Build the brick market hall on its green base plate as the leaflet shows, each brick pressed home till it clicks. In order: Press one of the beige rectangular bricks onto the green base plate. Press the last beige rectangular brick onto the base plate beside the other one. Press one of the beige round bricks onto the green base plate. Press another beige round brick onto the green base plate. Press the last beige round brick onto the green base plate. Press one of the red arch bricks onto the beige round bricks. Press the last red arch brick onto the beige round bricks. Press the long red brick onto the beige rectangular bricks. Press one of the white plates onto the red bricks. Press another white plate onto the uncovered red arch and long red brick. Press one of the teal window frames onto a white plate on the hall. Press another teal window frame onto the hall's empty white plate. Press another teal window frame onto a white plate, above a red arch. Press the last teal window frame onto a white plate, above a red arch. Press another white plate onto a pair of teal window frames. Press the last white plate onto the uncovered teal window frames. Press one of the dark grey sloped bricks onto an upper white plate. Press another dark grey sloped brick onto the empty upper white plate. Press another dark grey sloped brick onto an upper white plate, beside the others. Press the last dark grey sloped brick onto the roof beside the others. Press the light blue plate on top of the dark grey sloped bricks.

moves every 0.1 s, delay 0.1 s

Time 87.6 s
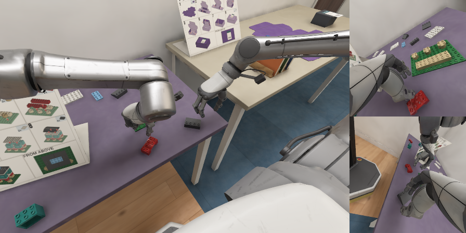C548 R532612358501600498405501467042t514521634i526580636m507580636r489543571e623535324 L472616339500600501581501441043t514478634i525420635m507420635r489457571e416536300

L509506483499491500500e518501505
L505506491499494500500e510504503
L501505496499496500500
hold
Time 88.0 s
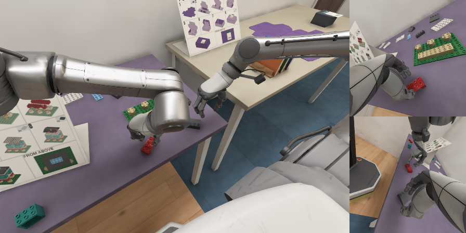C548 R532612358501600498405501467042t514521634i526580636m507580636r489543571e623535325 L477619331500600501588500452043t514478634i525420635m507420635r489457571e422536301

hold
hold
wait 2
L500503499
L500507499
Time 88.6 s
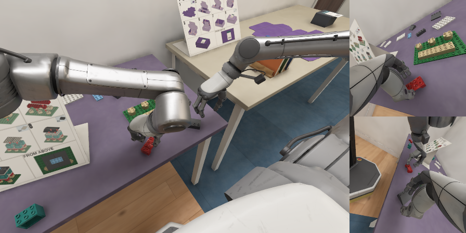C548 R532612358501600498405501467042t514521634i526580636m507580636r489543571e623535324 L477620331500600500589500454043t514478634i525420635m507420635r489457571e423537302

L500513499
L499516499
L499513499
L499508499
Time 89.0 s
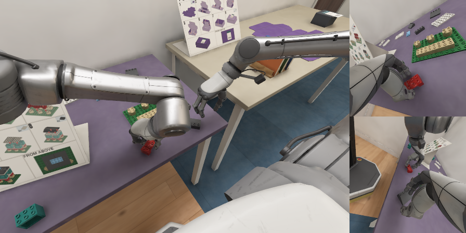C548 R532612358501600498405501467042t514521634i526580636m507580636r489543571e623535325 L477625331500600500589500454043t514478634i525420635m507420635r489457571e424540302

L500504499
hold
hold
Lt500499500i500501500m500502500
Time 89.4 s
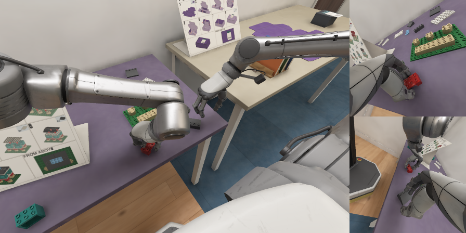C548 R532612358501600498405501467042t514521634i526580636m507580636r489543571e623535324 L477628331500600500589500454043t514478634i525420635m507420635r489457571e424542302

Lt501496500i500504500m500505500
hold
Lt501496500i500504500m500505500
Lt501497500i500504500m500505500
Lt500497500i500504500m500505500
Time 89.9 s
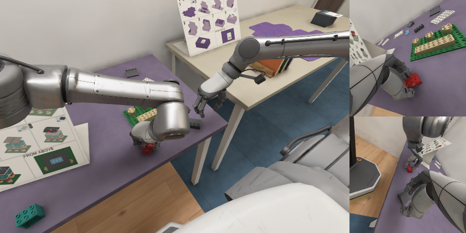C548 R532612358501600498405501467042t514521634i526580636m507580636r489543571e623535324 L477628331500600500589500454033t514474634i525424635m507426635r489457571e424542302

Lt500497500i500504500m500505500
Lt500501500i500504500m500500499
Li500504500m500499499
Lt500499500i500499500m500502499
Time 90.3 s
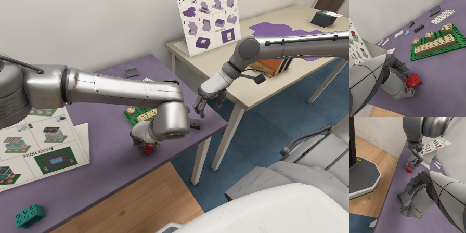C548 R532612358501600498405501467042t514521634i526580636m507580636r489543571e623535325 L477628331500600500589500454030t514474634i525428635m507428635r489457571e424542302

Lt501490498i500502499m500506499r500500499
Lt502482496i499505498m500509498r500500497
Lt502478495i499509498m500510497
Lt502480495i499509498r500500497
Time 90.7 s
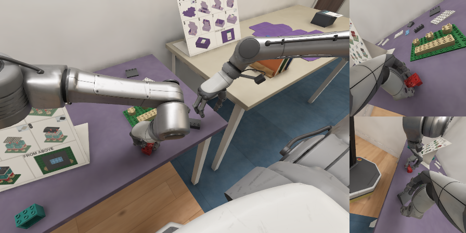C548 R532612358501600498405501467042t514521634i526580636m507580636r489543571e623535325 L477628331500600500589500454027t515472634i525429635m507429635r489457570e424542302

Lt502481495m499511496r500500497
L500497499t501481495r500500497
L500494499t501481495r500500497
L499489500500501500500t501481495r500499497
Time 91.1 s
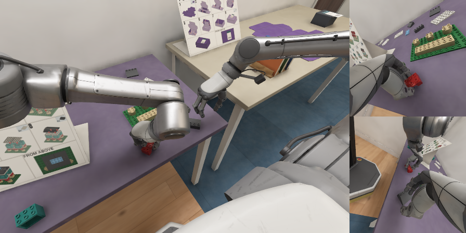C548 R532612358501600498405501467042t514521634i526580636m507580636r489543571e623535324 L477627331500600500589500454027t515472634i526429635m507429635r489456566e424542302

L498484502500502500500t501481495r500499497
L496482509500503500500t501481495r500499497
L493482518500505500500t501481495r500499497
L489484529501508500500t501481495
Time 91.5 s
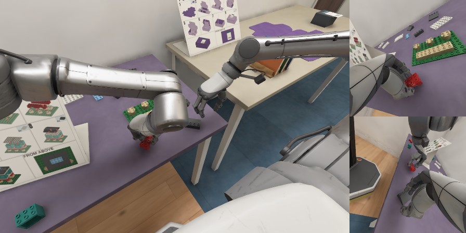C548 R532612358501600498405501467042t514521634i526580636m507580636r489543571e623535325 L476621334500600500587500450027t515472634i526429635m507430635r489455562e423537302

L486487537501511500500t501481495r500499499
L484491543500512499500t501481495r500498499
L482492545500512499500t501481495
L482492546501512500500t501481495
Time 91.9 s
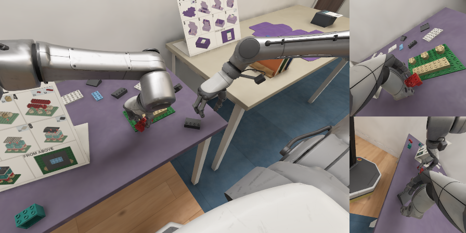C548 R532612358501600498405501467042t514521634i526580636m507580636r489543571e623535325 L470616351500600499578499437027t515472634i526429635m507430635r489454560e418533300

L483493545502511500500t501481495
L484495542501511500500t501481495
L486498536501512500500t501481495
L490501526502511499500t501481495
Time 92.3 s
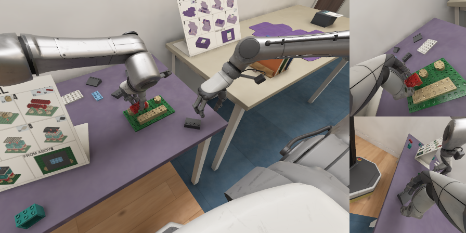C548 R532612358501600498405501467042t514521634i526580636m507580636r489543571e623535324 L463614370500600499566499425027t515472634i526429635m507430635r489453560e416533299

L493504516502508499500t501481495
L496505507501506500500t501481495
L499504501t501481495
L500502499501502500500t501481495
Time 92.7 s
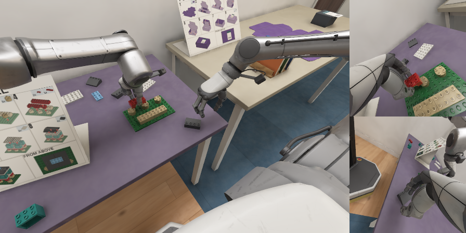C548 R532612358501600498405501467042t514521634i526580636m507580636r489543571e623535324 L461616376500600499557500418027t515472634i526429635m507430635r489453560e415536299

Lt501481495
Lt501481495
Lt501481495
Lt501481495
Lt501481495
Lt501481495
Lt501481495
Lt501481495
L500502499t501481495
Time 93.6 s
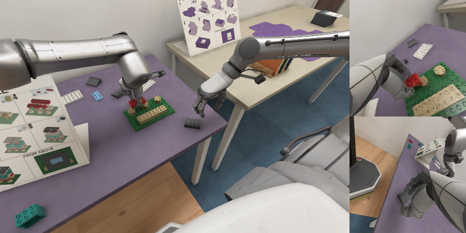C548 R532612358501600498405501467042t514521634i526580636m507580636r489543571e623535324 L461616376500600500556500417027t515472634i526429635m507430635r489453560e414536299

L499505499500501500500t501481495
L499508499t501481495
L499508499t501481495
L500506499t501481495
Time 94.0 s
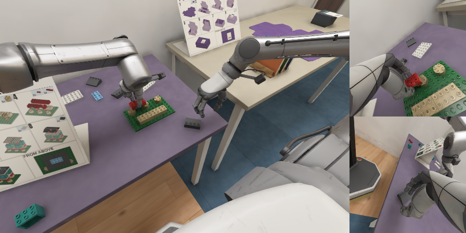C548 R532612358501600498405501467042t514521634i526580636m507580636r489543571e623535324 L460619377500600500556500417027t515472634i526429635m507430635r489453560e414537299

L500503499t501481495m500511495
Lt501481495
Lt501481495
Lt501481495
Lt501481495
Lt501481495m499511496
Lt501481495
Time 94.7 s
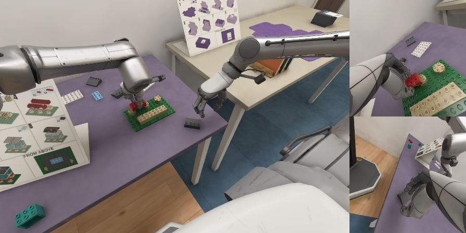C548 R532612358501600498405501467042t514521634i526580636m507580636r489543571e623535324 L460621377500600500556500417027t515472634i525429635m507430635r489453560e415539299

Lt501481495
Lt501481495
Lt500486496i499506498m499509497
Lt500495499i500502499m500503499
Lt500501500i500499500m500499500
hold
Li500499500m500499500
Lt500501500i500499500m500499500
Lt500503500i500497500m500497500
Lt499506500i500493500m500492500r500502503
Lt499505500m500493500r500503507
Lt500502500r500503507
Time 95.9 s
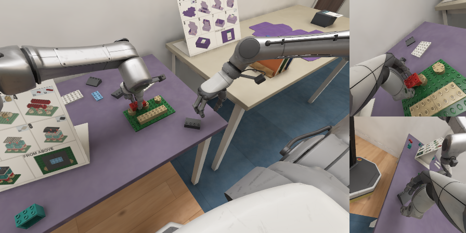C548 R532612358501600498405501467042t514521634i526580636m507580636r489543571e623535324 L460621377500600500556500417036t514476634i526425635m507425635r489453560e415539299

Lr500502507
L499494499r500501505
L500490498
L501486497
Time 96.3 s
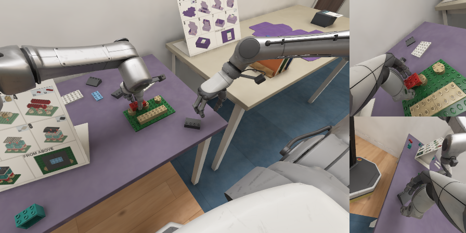C548 R532612358501600498405501467042t514521634i526580636m507580636r489543571e623535324 L460620377500600500556500417042t514479634i526420635m507420635r489457569e415538299

L502484496498501499500
L505487491495501497500r500500501
L508493487493500495500
L507496487493500494500
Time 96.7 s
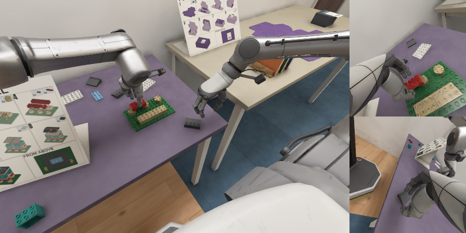C548 R532612358501600498405501467042t514521634i526580636m507580636r489543571e623535324 L462615375502600497555496416042t514478634i526420635m507420635r489457571e413535298

L505498490494500495500
L503501494e500508501
L501506497e502509502
L500510498e502511502
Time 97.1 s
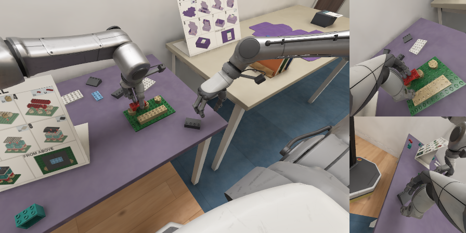C548 R532612358501600498405501467042t514521634i526580636m507580636r489543571e623535324 L465614371508599489554486417042t514478634i526420635m507420635r489457572e412536298

L499511499
L500510498499500500500
L500510498i500499501
hold
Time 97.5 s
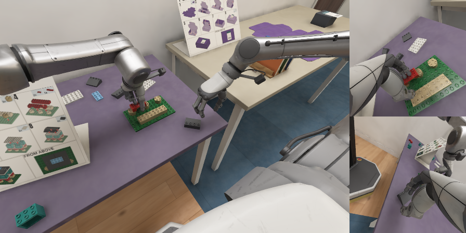C548 R532612358501600498405501467042t514521634i526580636m507580636r489543571e623535325 L464617371508599489555487417041t514478634i526422635m507421634r489457572e412539299

L500509497i500497501m500498502
Lm499498503
Li500496501
Li500495501m499497503
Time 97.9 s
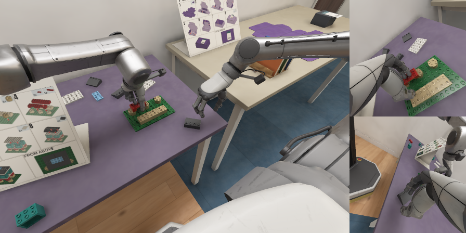C548 R532613358501600498405501467042t514521634i526580636m507580636r489543571e623535325 L464617372507599490555488417040t514478634i525423635m507422634r489457572e412539299

Lm500496503
Li501494501m500496504
Lm500495504
Li501493501
L500508496
L501506496i501493501m500494504
L501500495
L502494494
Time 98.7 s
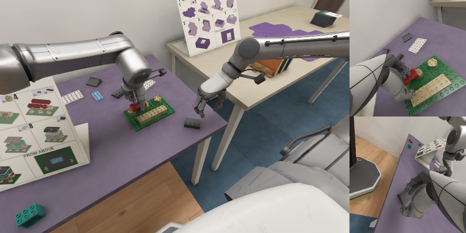C548 R532612358501600498405501467042t514521634i526580636m507580636r489543571e623535325 L464617371507599490555488417042t514478634i526421636m507421635r489457572e412539299

L502486495i500497500
L501479496i499503499m500499500
L500479497i499504499m500503498
L500485498i500504499m500504497
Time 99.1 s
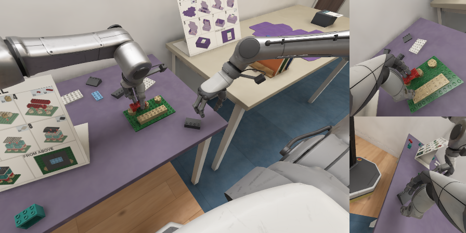C548 R532612358501600498405501467042t514521634i526580636m507580636r489543571e623535324 L465612369508599488555486417046t514478634i526416636m507416639r489457572e412535298

L500493498
Li500501500
hold
hold
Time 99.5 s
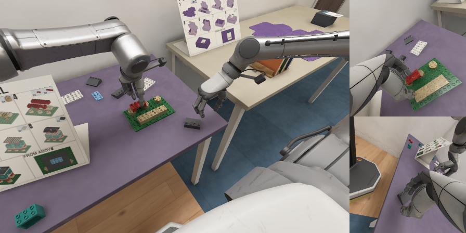C548 R532612358501600498405501467042t514521634i526580636m507580636r489543571e623535324 L465608369508599488554485417042t514478634i526420635m507420636r489457572e411533297

B497497500
B487489501
B475479501
B468473502
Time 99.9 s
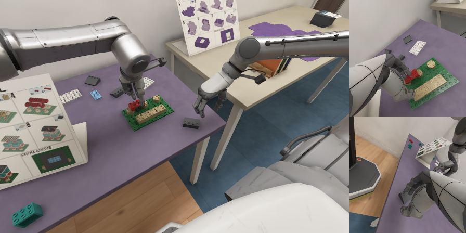C549 R533612357502600498405501467042t514521634i526580636m507580636r489543571e624534324 L466609369509599488554485418042t514478634i526420635m507420636r489457572e412533297

B468472501
B475478501
B487489501
hold
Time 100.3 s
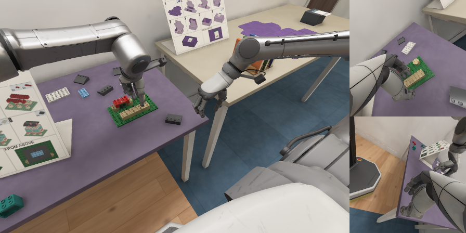C548 R531613358501600498405500467042t514521634i526580636m507580636r489543571e620535325 L465608369507599488555486417042t514478634i525420635m507420636r489457572e408533298

hold
hold
hold
hold
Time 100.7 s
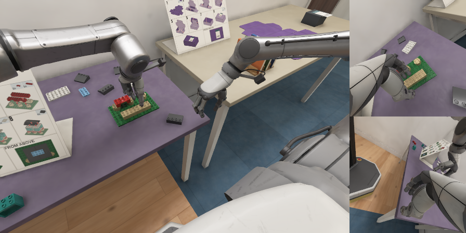C548 R532612358502600498405501467042t514521634i526580636m507580636r489543571e624535324 L466608369508599488554485417042t514478634i525420635m507420636r489457572e412533297

hold
hold
L499497498
L498494497
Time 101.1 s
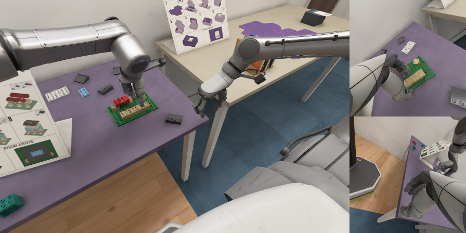C548 R532612358501600498405501467042t514521634i526580636m507580636r489543571e623535324 L465608369508599488554485417042t514478634i525420635m507420636r489457572e411533297

L493491492500499500500
L486491486501498500500
L476492478501497500500
L467494471500497501500
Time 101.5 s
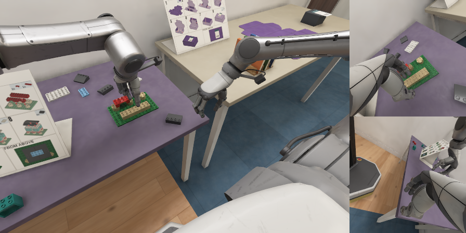C548 R532612358501600498405501467042t514521634i526580636m507580636r489543571e623535324 L461605365508599489556486418042t514478634i525420635m507420636r489457572e407531295

L462497466500496501500
L460498463500495501500
L459499463500495501500
L459499463500495501500
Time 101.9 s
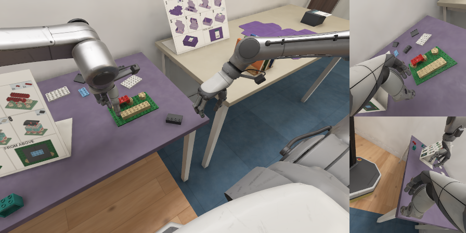C548 R532612358501600498405501467042t514521634i526580636m507580636r489543571e623535324 L445604351508599491561488422042t514478634i525420635m507420636r489457572e392526286

L459499462500495500500
L459499462500495500500
L459499462500495501500
L459499462500495501500
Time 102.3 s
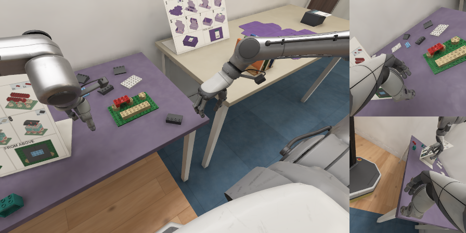C548 R532612358501600498405501467042t514521634i526580636m507580636r489543571e624535325 L428604336508599493567489426042t514478634i525420635m507420636r489457572e377523272

L459499462500496501500
L458499462500495501500
L458499463500495501500
L459499463500495501500
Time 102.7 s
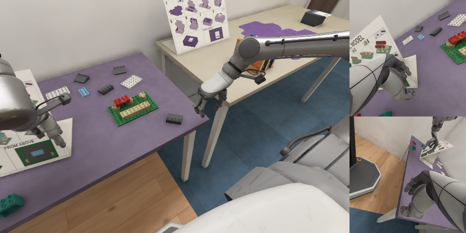C548 R532612358501600498405501467042t514521634i526580636m507580636r489543571e624535325 L410604320507600495572491431042t514478634i525420635m507420636r489457572e364522254

L460499463500495501500
L460499463500495501500
L459499463500496501500
L459499463500496501500e492496447
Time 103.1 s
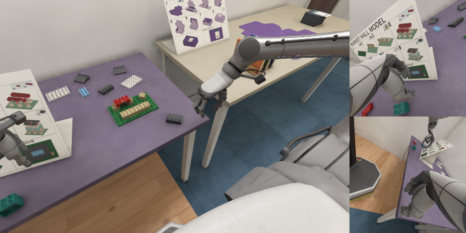C548 R532613358501600498405501467042t514521634i526580636m507580636r489543571e624535325 L393603305506600496577493436042t514478634i525420635m507420636r489457572e356521232

L459499463500495502500e495495447
L460499463500495502500e498498447
L460499463500495501500e501500446
L459499463500495501500e504499446
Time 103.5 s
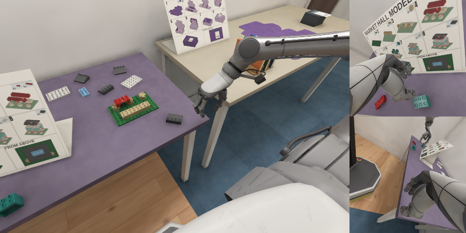C548 R532612358501600498405501467042t514521634i526580636m507580636r489543571e624535325 L375603289505600497581494442042t514478634i525420635m507420636r489457572e353519208

L460499463501495501500e508499449
L460499463501495501500
L460499463500495501500
L460499463500495501500
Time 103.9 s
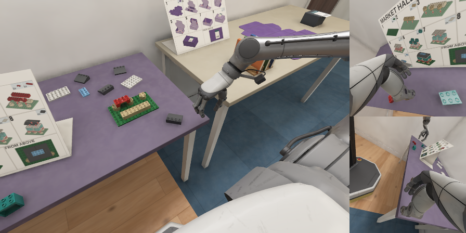C548 R532612358501600498405501467042t514521634i526580636m507580636r489543571e624535325 L358603274504600498585496448042t514478634i525420635m507420636r489457572e357519185

L460499464501495501500
L460499465501495502500
L464504467500495502500
L469511471500495501500
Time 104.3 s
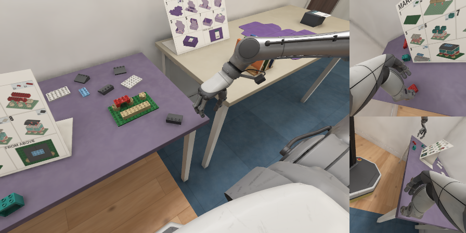C548 R532612358501600498405501467042t514521634i526580636m507580636r489543571e624535325 L341603259502600499589497454042t514478634i525420635m507420636r489457572e364519167

L478521480501495501500
L487529487501496502500
L494530493500496502500
L499526498500496501500
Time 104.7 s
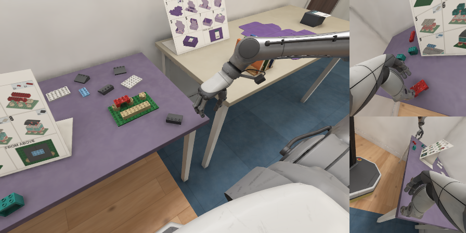C548 R532612358501600498405501467042t514521634i526580636m507580636r489543571e624536325 L332613251501600500592499460042t514478634i525420635m507420636r489457572e365520164

L501518500
L501509500500499501500
L501503499
L501500499
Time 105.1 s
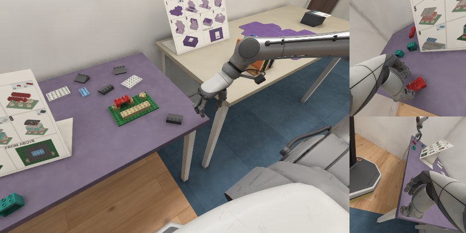C548 R532612358501600498405501467042t514521634i526580636m507580636r489543571e624535325 L332620251500600500593500463042t514478634i525420635m507420636r489457572e362522168

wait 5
L501499500
hold
hold
hold
L502503500501499500500
